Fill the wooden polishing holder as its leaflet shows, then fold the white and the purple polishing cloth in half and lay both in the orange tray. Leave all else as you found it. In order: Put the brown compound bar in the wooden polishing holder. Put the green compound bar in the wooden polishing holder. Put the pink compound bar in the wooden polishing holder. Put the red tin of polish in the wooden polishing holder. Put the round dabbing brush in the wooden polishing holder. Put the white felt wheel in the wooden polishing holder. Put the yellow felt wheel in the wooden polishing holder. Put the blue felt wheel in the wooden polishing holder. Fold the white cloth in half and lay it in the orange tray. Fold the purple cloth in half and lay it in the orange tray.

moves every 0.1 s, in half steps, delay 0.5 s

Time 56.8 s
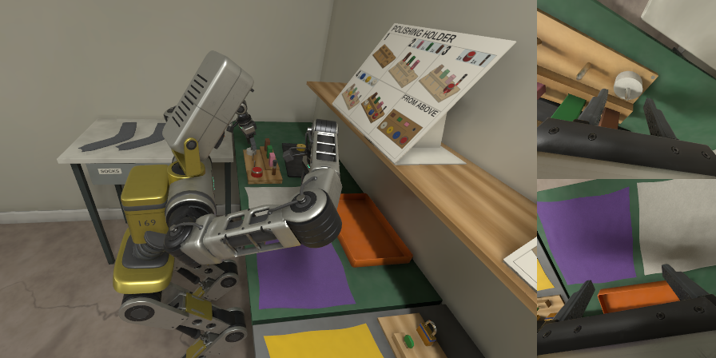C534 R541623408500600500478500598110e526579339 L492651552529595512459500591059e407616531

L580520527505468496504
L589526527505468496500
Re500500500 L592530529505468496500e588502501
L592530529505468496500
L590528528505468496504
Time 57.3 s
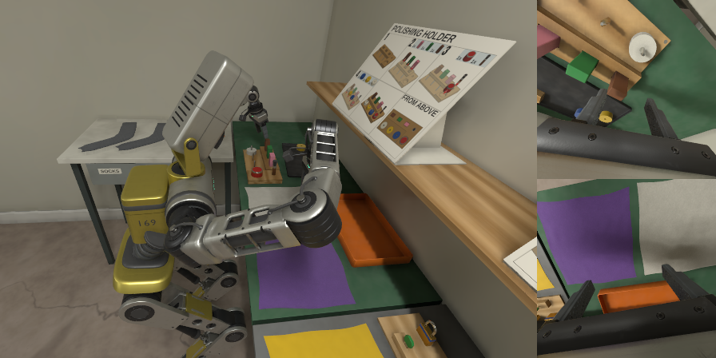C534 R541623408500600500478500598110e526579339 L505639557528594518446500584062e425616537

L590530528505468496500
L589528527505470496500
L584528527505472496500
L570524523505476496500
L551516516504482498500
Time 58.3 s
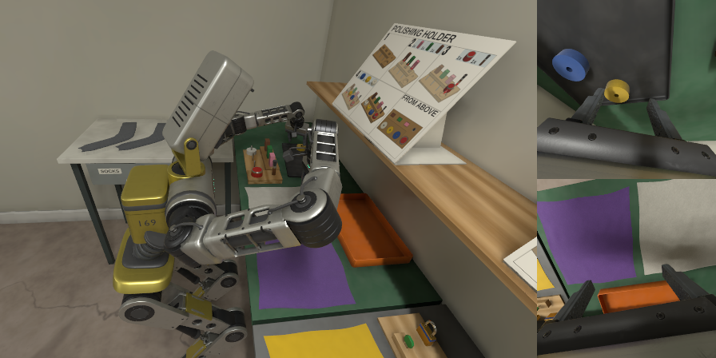C534 R541623408500600500478500598110e526579339 L551654572516591538409500541070e475618531

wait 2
L505516510
L511534521498498499500
L511542521
L507536516
L504522509
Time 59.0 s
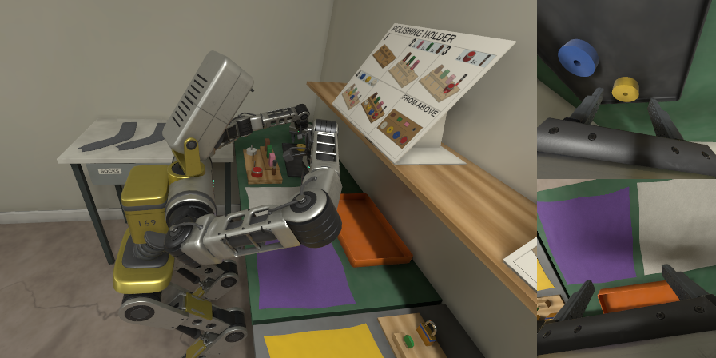C534 R541623409500600500478500598110e526579339 L555654573515590540407500537073e479618528

hold
hold
L500500500500500500469
L500500500
hold
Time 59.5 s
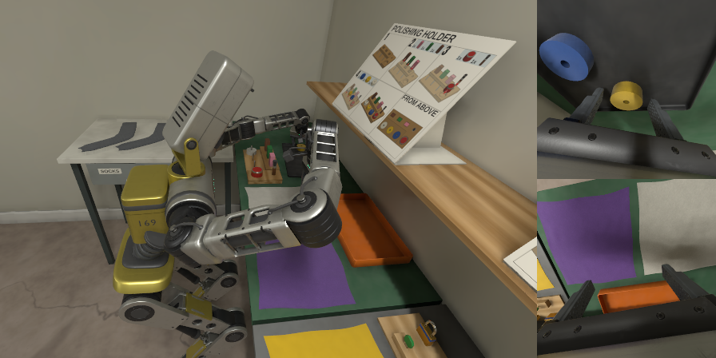C534 R541623409500600500478500598110e526579339 L557662577515591539407501536073e483620525

hold
hold
hold
L498478499500500500490
L493458496500502500500
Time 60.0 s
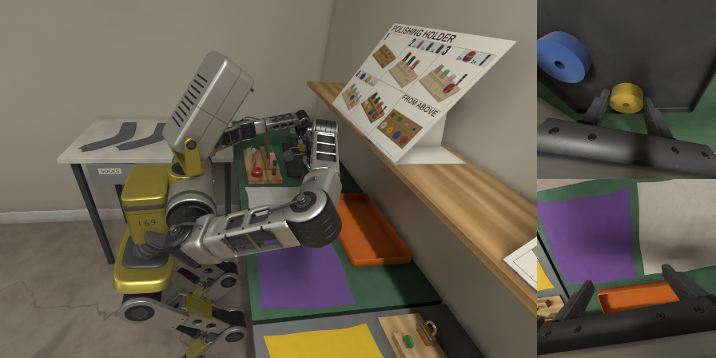C534 R541623409500600500478500598110e526579339 L557663577515591539407500536049e484620525

Re500500500 L475456483500508500500e456482530
L455464471499516502500
L436466459499524502500
L423466449500528500500
L416468445500528500500
L415468444497530501500
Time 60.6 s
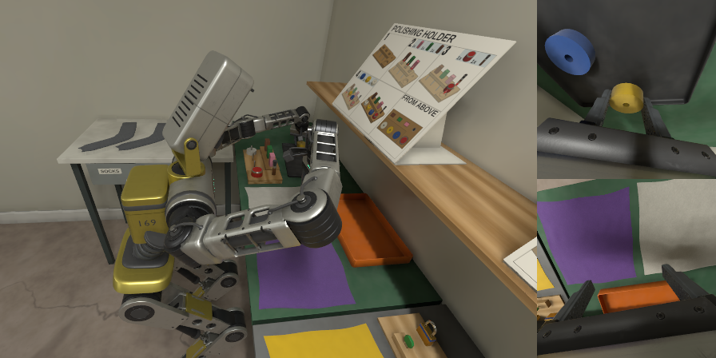C534 R541623408500600500478500598110e526579339 L556657576516591539407501537049e483619526

L416466445496530502500
L416466445499530502500
L417466443499530502500
L417468443497530501500
L419468444497530501500
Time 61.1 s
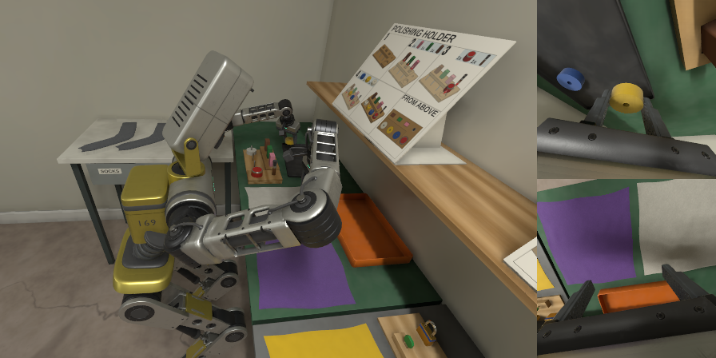C534 R541623409500600500478500598110e526579339 L537648564525590535418500558049e457618537

L422472447499532502500
L432480454499534502500
L442492461500534500500e435504484
L447514464500524500500e435510480
L446538465
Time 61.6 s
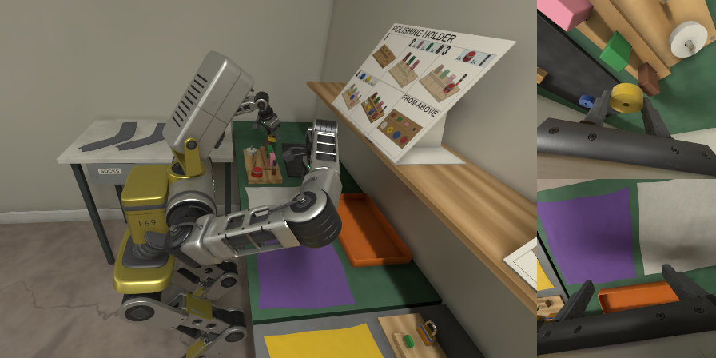C534 R541623408500600500478500598110e526579339 L515639548533591526437501578049e432616539

L460548474
L482546487
L497538498
L500528500
L500516500
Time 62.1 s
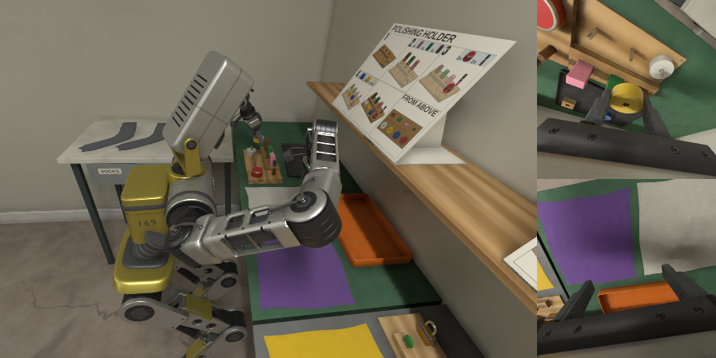C534 R541623409500600500478500598110e526579339 L498638537539591517459500591049e413617534

hold
hold
hold
L498504499498500499500
L498510499
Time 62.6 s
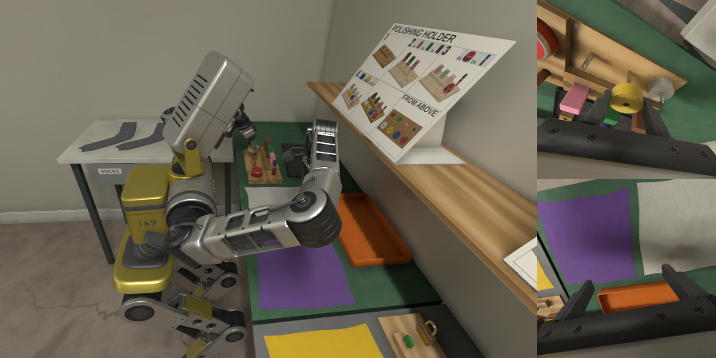C534 R541623409500600500478500598110e526579339 L494648534538591517459500591049e404617529

L497514501
L500516500
L500522500
L500528500
L500530500
L500530500
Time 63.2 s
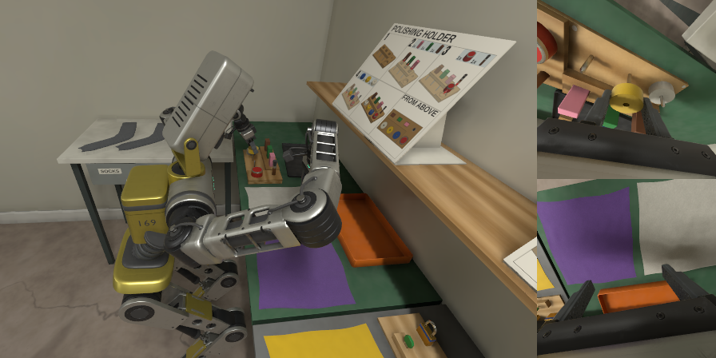C534 R541623409500600500478500598110e526579339 L494650534539591516459501591049e403617529

L500532500
L500530500
L498518499e498504499
Le500508500
hold
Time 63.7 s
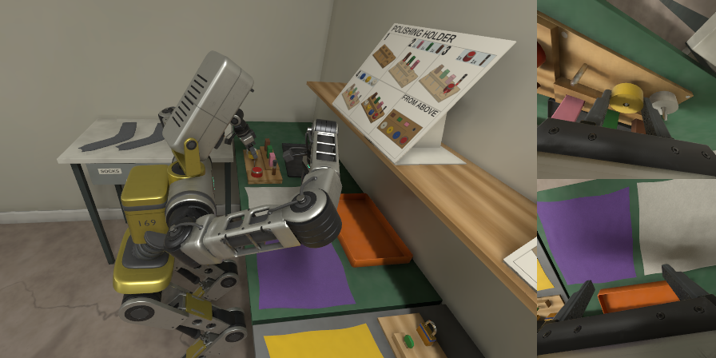C534 R541623408500600500478500598110e526579339 L494657534539591516459501591049e401616528

hold
L500500500500500500510
hold
hold
hold
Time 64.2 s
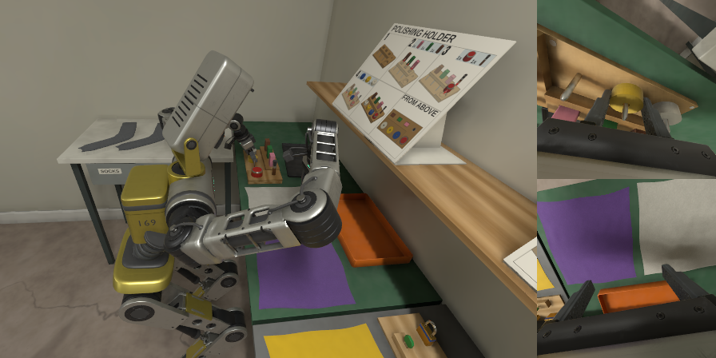C534 R541623409500600500478500598110e526579339 L494662534539591516459501591049e401616528

L500498500
L500480500
L502458501
L505432503
L514416504
L536418510
L559432519500500500504
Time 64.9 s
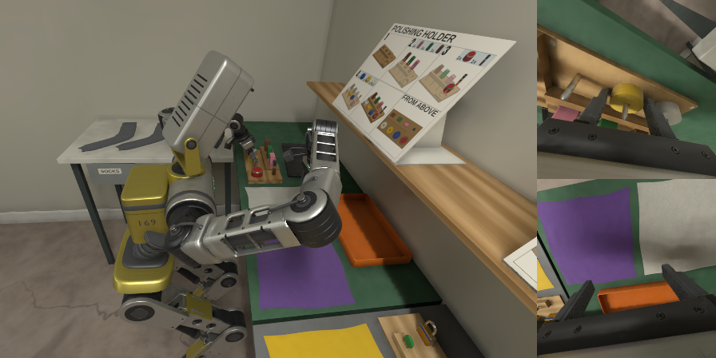C534 R541623408500600500478500598110e526579339 L494662534539591516459501591059e401616528

L581462525
L593490528500500500504
L596512530502500501500
L596524530
L595528529
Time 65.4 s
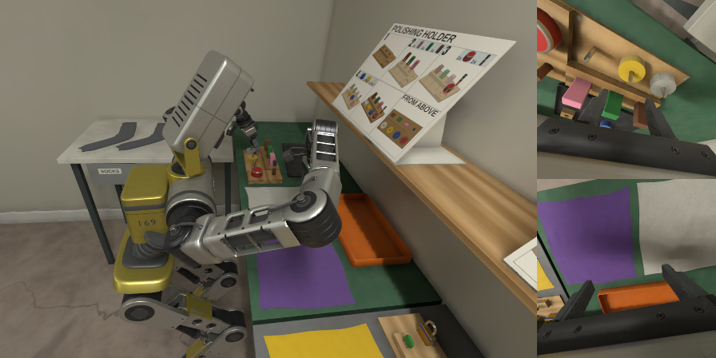C534 R541623408500600500478500598110e526579339 L498644535539591516459501591059e408616532

L595528529501500498504
Re500502500 L596530530e584502497
L595530531
L595526531
L594528530503500499503
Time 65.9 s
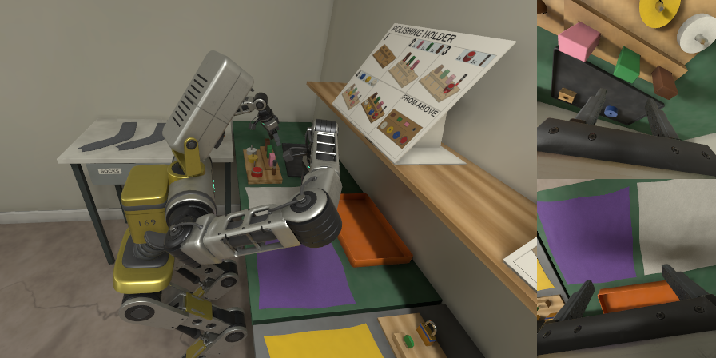C534 R541623409500600500478500598110e526579339 L522641543538591516460501591064e434616539

L590528528
L584526527
L566520523
L544512517
L520504510
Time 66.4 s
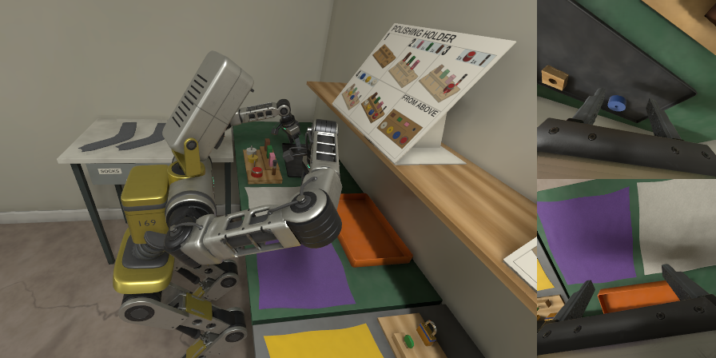C534 R541623408500600500478500598110e526579339 L548648551538591516460501592068e457617537

hold
L501500503
hold
hold
L509518505
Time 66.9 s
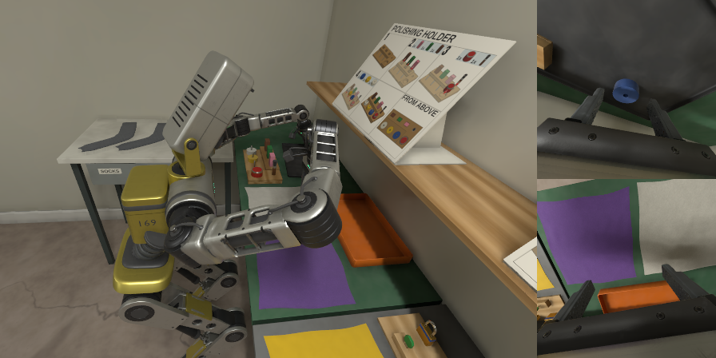C534 R541623409500600500478500598110e526579339 L567654556538591516460501592071e478618529

L516536508502498501500
L517542506
L514536504
L507520504
L503508502
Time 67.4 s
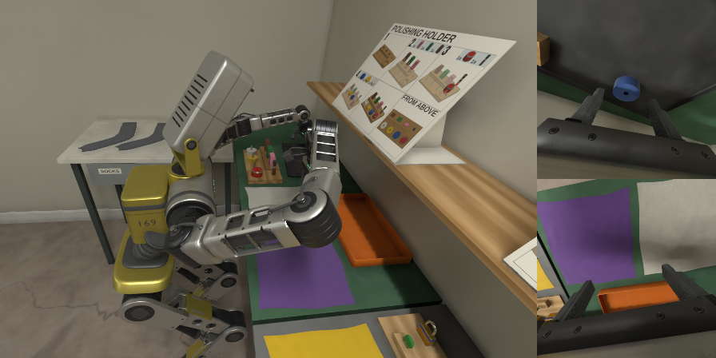C534 R541623409500600500478500598110e526579339 L568654557539591517460500592071e479618528

hold
L500500500500500500470
hold
hold
hold
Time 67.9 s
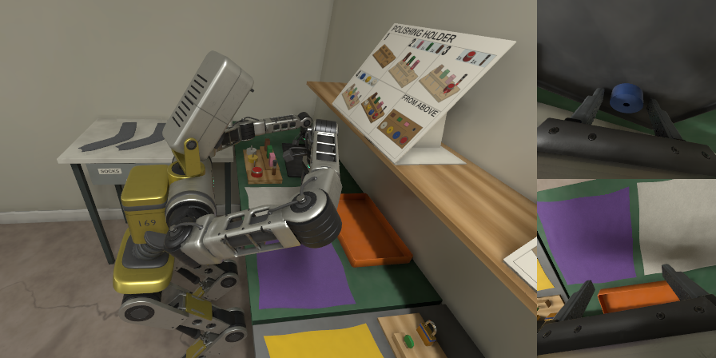C534 R541623409500600500478500598110e526579339 L572663558538591518459499591071e483621526

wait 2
L497478501500500500490
L492458498500502500500
L473454484500512500500e464482525
L449462469500522500500e431490541
L427468459498530499500e411498547
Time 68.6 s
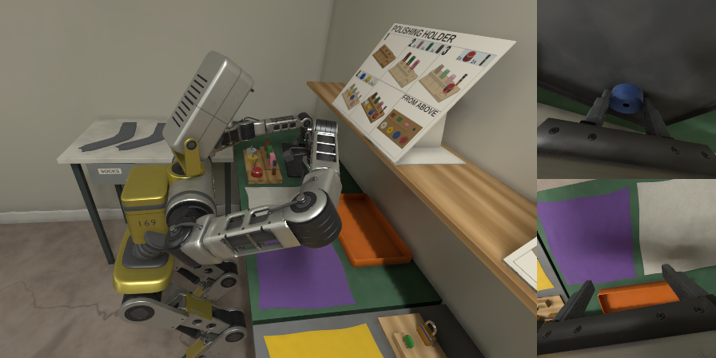C534 R541623408500600500478500598110e526579339 L572663558538591518459499591049e483621525

L416468450498534499500e405498541
L411468447499536502500
L409470446499538502500
L411470447499538502500
L411470447499536502500
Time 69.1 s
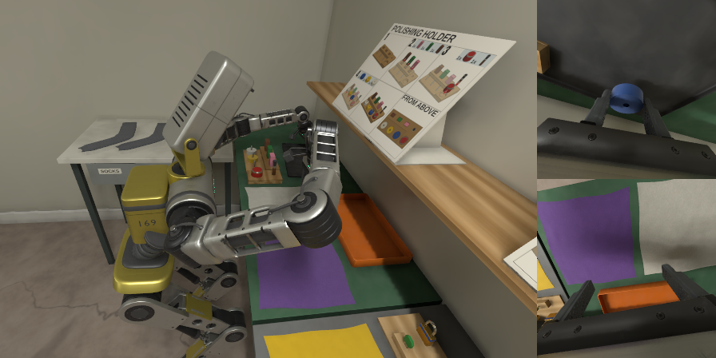C534 R541623408500600500478500598110e526579339 L566654555540591515467499594048e475618530

L409470446499536502500
L409470446497538501500
L408468447497538501500
L410468448499538502500
L421474453500538500500
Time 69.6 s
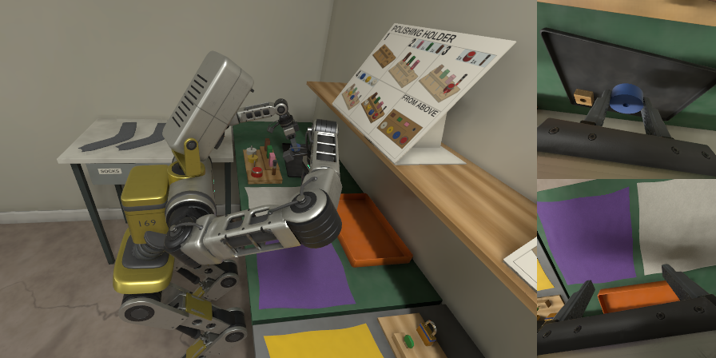C534 R541623409500600500478500598110e526579339 L542646541543590501499499600048e450618538

L433482460500538500500
L443490466499536502500
L450500470499532502500
L448522471499518502500
L446542470500506500500e433504479
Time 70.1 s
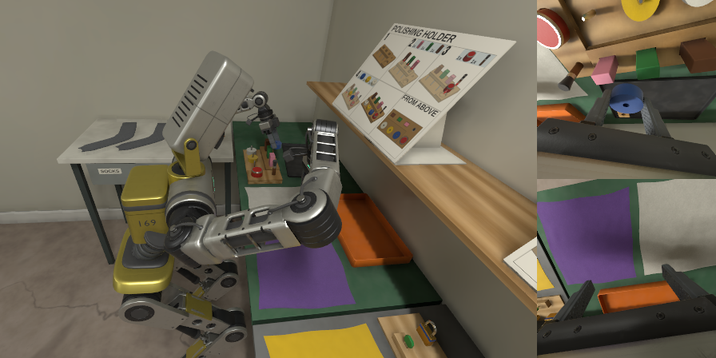C534 R541623409500600500478500598110e526579339 L518637527540591487533499594048e430616538

L461548479
L485544491
L497536498
L500526500
L499514502
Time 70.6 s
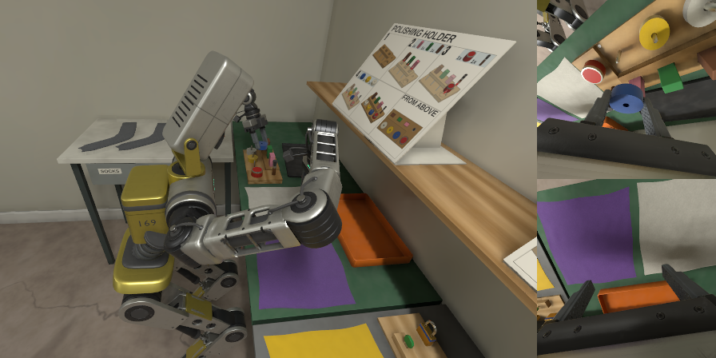C534 R541623409500600500478500598110e526579339 L502637517534591476558499581048e417615535

hold
L500500500
hold
hold
L502506501
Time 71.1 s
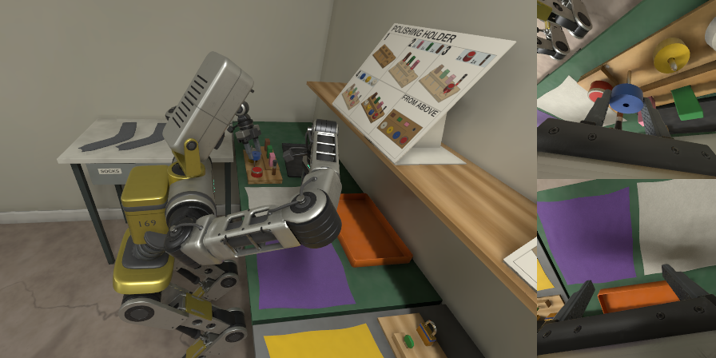C534 R541623408500600500478500598110e526580339 L497648514535591476559499581048e408615532

L502512501497502501500
L500516500
L500518500
L500522500
L500528500
L500532500
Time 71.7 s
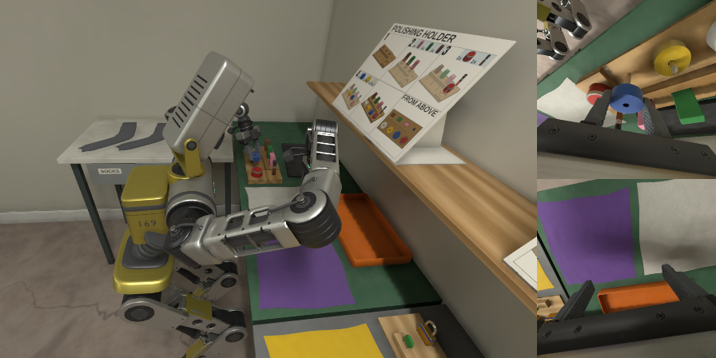C534 R541623408500600500478500598110e526580339 L497649514534591476559499581048e408615531

L500530500
L500530500
L500528500
L500518500
hold
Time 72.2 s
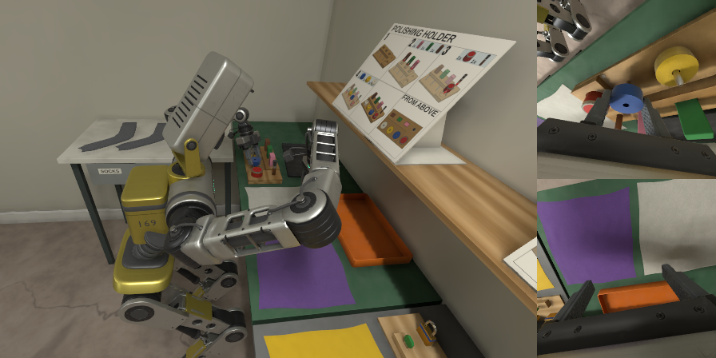C534 R541623409500600500478500598110e526580339 L497656514534591475559500581048e407615531

hold
L500502500500500500511
hold
hold
hold
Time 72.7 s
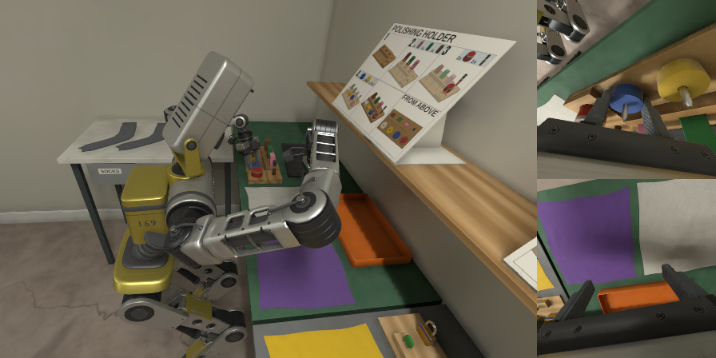C534 R541623408500600500478500598110e526580339 L497662514534591475559500581048e406614531

R499502502500504500497 L500492500
R498506503500512500500 L500482500
R496512507500520500495 L499468497
R492516509500528500500 L500454493
R491520511500534500494 L503456483503504502497
R493520512500536500500 L503474472507514504500
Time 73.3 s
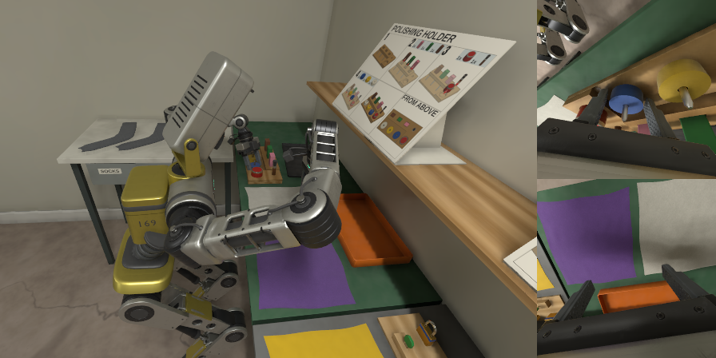C534 R541623408500600500478500598110e526580339 L497662514534591475559500581059e406614531

R493522512500536500495e498490508 L503488460509520505500
R492520514500538500500 L503492453510522506500e547508519
R490520513500538500494 L505494449512522507500
R493522512500536500500 L506496450510522506500
R493522512500536500494 L508494451510522506496
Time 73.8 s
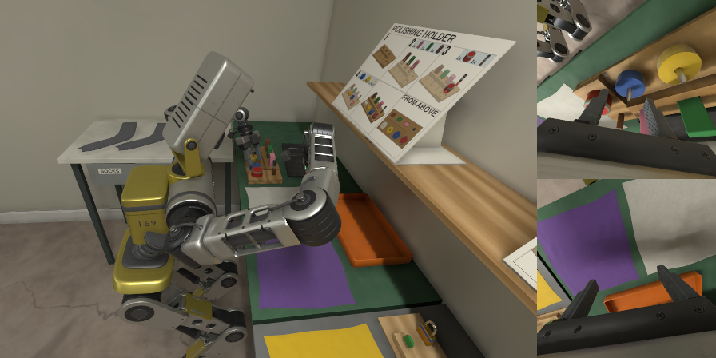C534 R540626410500600500499500600096e526579340 L497653513534591476560499580056e408615531

R493520512500536500500 L512494453510522506500
R491520511500538500495 L517494456510522506500
R490522513500538500500 L519494460510522506500
R493522512500536500494 L524494463510522506497
R493520512501536498500 L529494466510522506500
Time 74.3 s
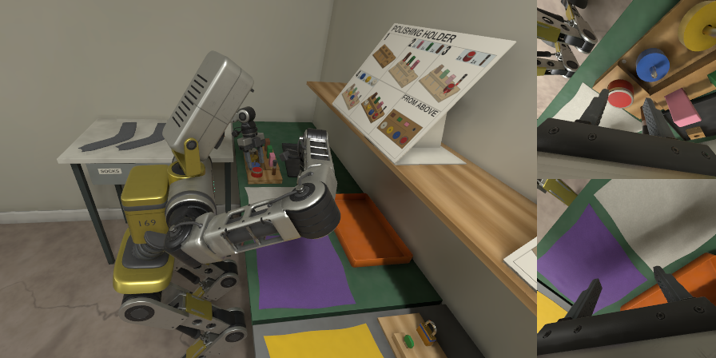C534 R538632414500600500534500594085e526577343 L498651500524595479575496566056e420616536

R493520512501536498495e495490513 L535492469510522506500
R491522511500536500500e495490516 L537494473510522506500
R493520512502538501494e498492515 L540494475510522506497
R492520514502538501500 L541494478510522506500
R490522513500536500494 L538496483510522506500
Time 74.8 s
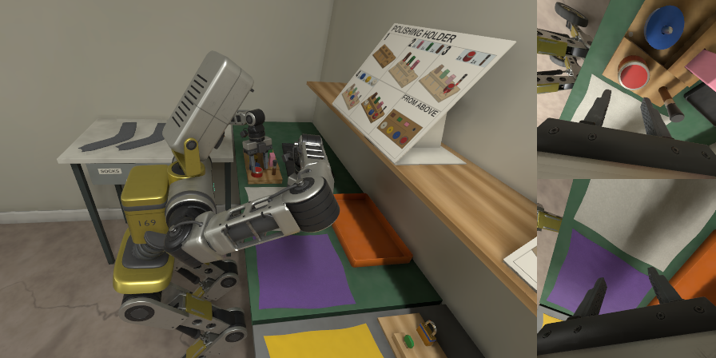C534 R535638417500600499564501577068e526577346 L503649489514598485587495549049e441616539

R491522511500536500500 L531498488510522506500
R493520512500536500495 L526500488510518503500e543486479
R493518512500536500500 L527504486508512502500e535478481
R494516510500530500500 L523510488503508502497e525486485
R494512506500520500500 L517514491e514498492
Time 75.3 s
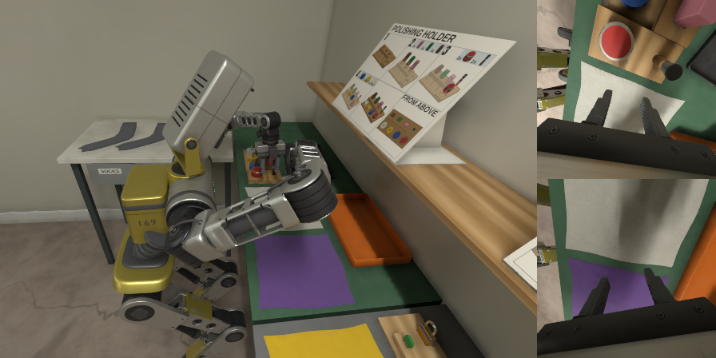C534 R533643421500600500587500550057e526575350 L514647482505600493596497529046e464616535

R496508502500512500500 L509512496e504500498
R499502502 L504506498
R499500502500502500497
R500498500500500500497
R500500500
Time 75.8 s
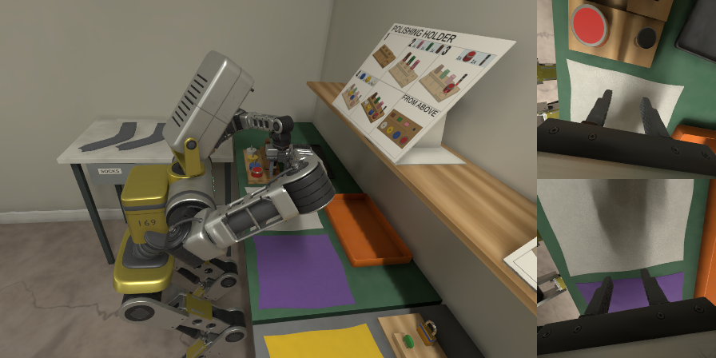C534 R531649424500600500598500519046e525574355 L521648478500600500599500514045e475612530

hold
hold
R499520502500502500500 L499522502500502500500
R496542502 L497544501500504500500
R495560504500504500500 L497560501502504501500
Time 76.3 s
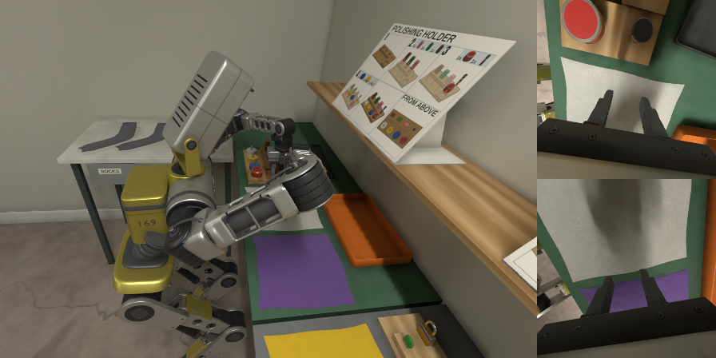C534 R531650424500600500599500513043e525573355 L523650477500600500599500514043e476612530

R496564502e511516521 L499564502502504501500
R497552501 L500554500500504500500
R499534502501502498500 L500534500
R500516500 L498516499
hold
R500504500
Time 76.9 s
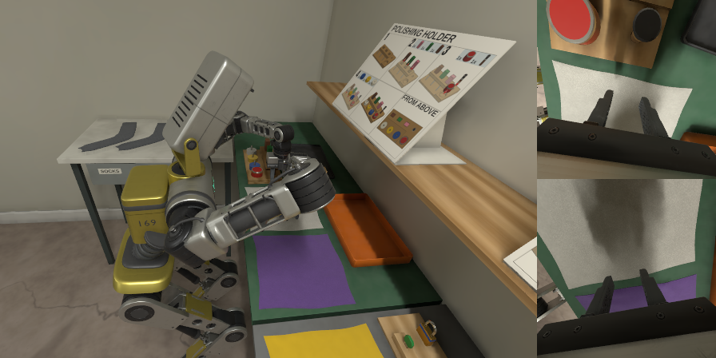C534 R530658425500600500599500511043e527576358 L522658478500600500599500512043e475616530

hold
R500504500500500500492 L500504500499500502490
R500504500500498500500 L500506500499498502490
R500506500500498500490 L500506500500498500490
R503506499500498500500 L500506500500498500500
R503506499500496500490 L500506500500496500490
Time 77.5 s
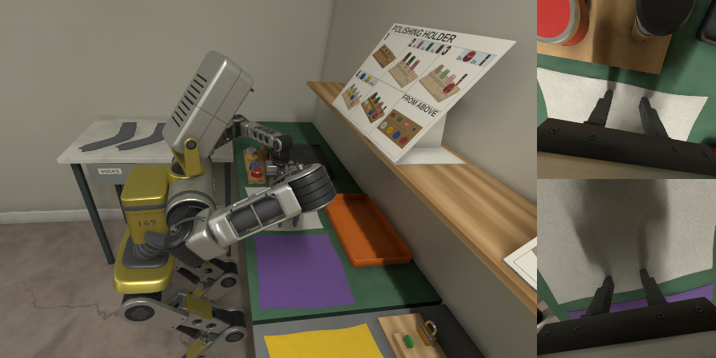C534 R530666425500600500599499510043e528578360 L522665478500600501600500510043e474619531

R503506499500496500490 L500506500499496502490
R503506499500498500492 L500506500499496502490
R503506499500498500500
R503506499500496500490 L500506500500498500496
R502506501500496500493 L500506500500496500500
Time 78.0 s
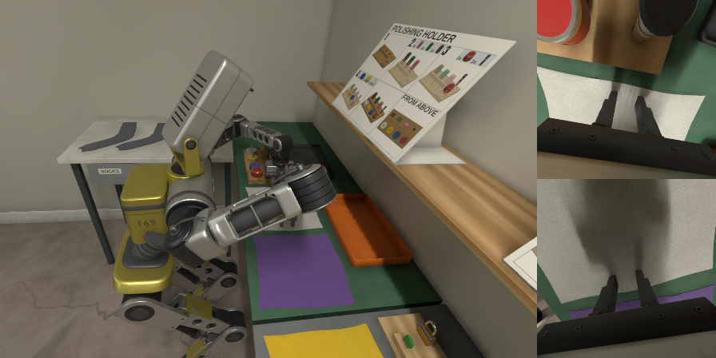C534 R529666425500600500599500512021e528578360 L522665478500600501599500511022e474619531

R502506501500496500494
L500506500499498502495
R500506500500498500500 L500506500499496502500
hold
R501504498 L500504500500500500500
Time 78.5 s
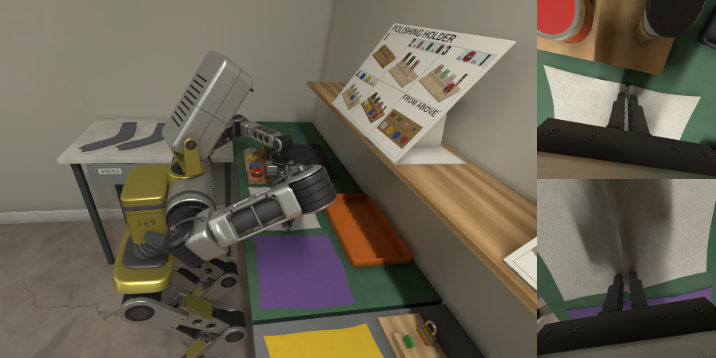C534 R529666425500600500599500514005e528579360 L522665478500600501599500514007e474619531

R501500498 L500500500
R500496500 L500496500
R500496500
hold
hold
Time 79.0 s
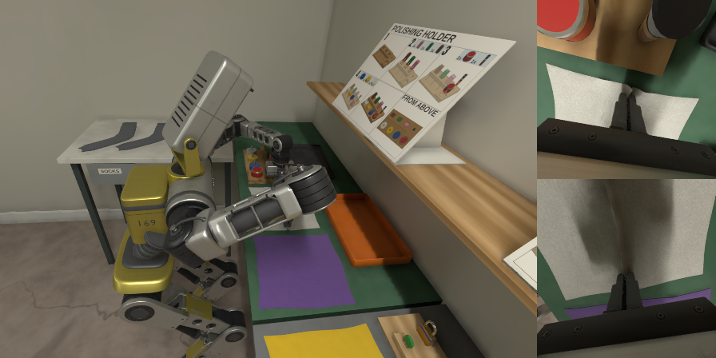C534 R529666425500600500599500516003e528579360 L522665478500600500599500516002e474619531

hold
R503478499 L497478501
R506454501 L494454499
R504432500 L496432500
R502420501 L498422499
R500414500 L500414500e511456490
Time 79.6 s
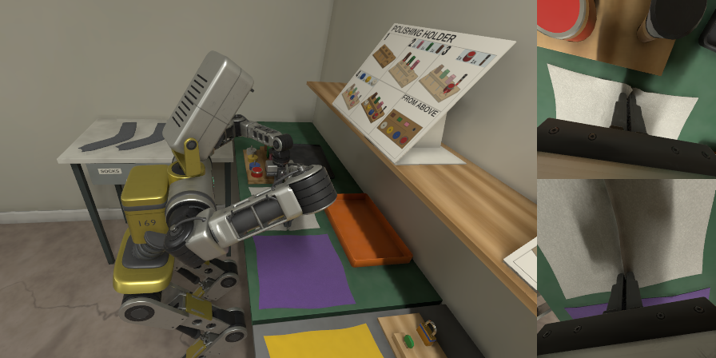C534 R530665425500600500599500516003e528579360 L522665478500600500599500516002e474619531

R501414498 L502414501e503438490
R508416495 L507416497e501426487
R516420493 L516420493501500498500e502424480
R529438487502500489500 L531438488502500489500e508444479
R542458481503500479500 L542458481502500480500
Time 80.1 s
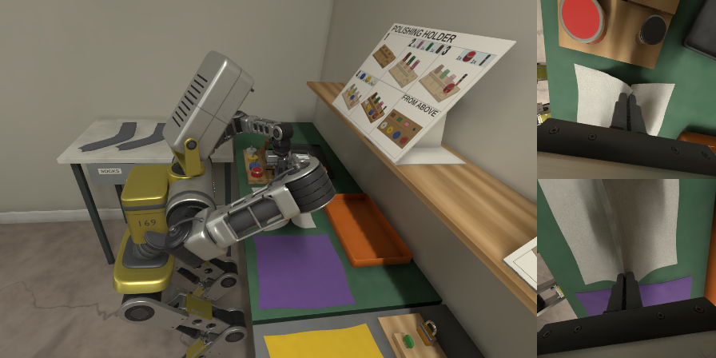C534 R530651425500600500599500516003e526574356 L521651477500600500599500516002e475614530

R555478475503500472500 L557478476504500470500
R567490470504500465500e482486468 L569490471505500464500
R575496468505500464500e483490466 L573496467505500464500
R578498467505500464500 L577498465505500464500
R579500466505500464500 L581498467505500464500
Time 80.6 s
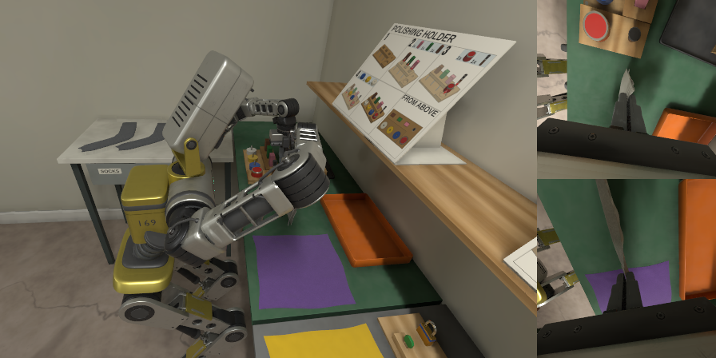C534 R534630423503600501599497516003e520568352 L525630476503600501599497516002e477597526

R579498466505500461500 L581498467506500462500
R579498466505500461500 L579498466505500461500
R579498466505500464500 L579500466505500461500
R579498466505500464500e498508473 L579500466505500464500
R577498465505500464500e506520471 L579498466505500464500
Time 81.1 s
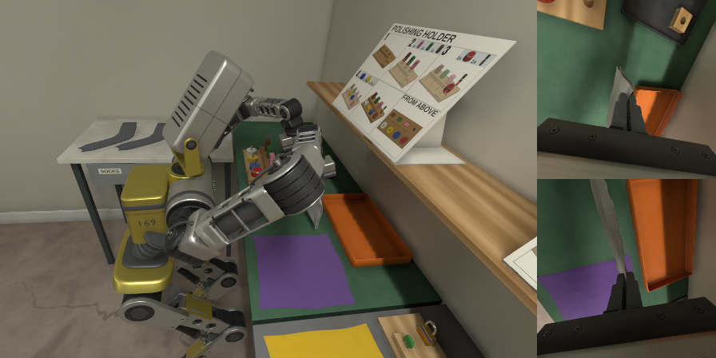C534 R552626416533594506593466515003e516566343 L543626468533594506593466515002e483594521

R576498466506500466500e515534467 L576498466505500464500
R570500469505500468500e522544467 L572500469504500465500
R554498476504502474500e521542473 L556500477504500474500
R537498485502502480500 L537500485501500482500
R520498491502500489500 L519500492502502489500
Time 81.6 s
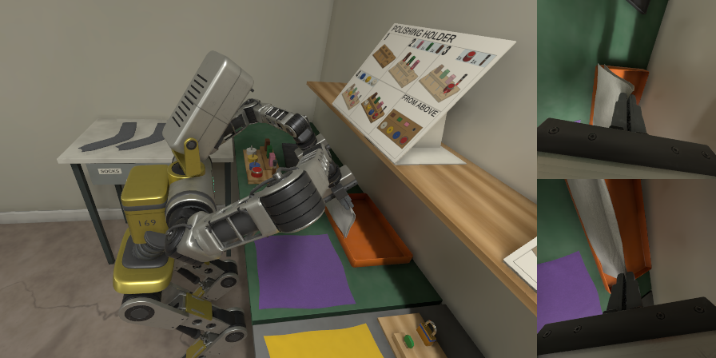C534 R574626406564576510575436513003e516567334 L565626459563577511576436512002e492595513

hold
R500500500 L500500500500500500500
hold
hold
hold
